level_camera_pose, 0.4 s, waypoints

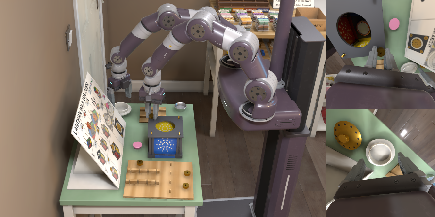R -179 1144 1756, 0 100 0, 68 0 73, 92. L -31 1084 1552, 0 100 0, -95 0 31, 22. Base. Camera 1213, 1 56 83, 100 -1 0
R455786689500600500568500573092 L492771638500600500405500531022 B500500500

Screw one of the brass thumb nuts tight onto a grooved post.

L493771638500600499410501544017
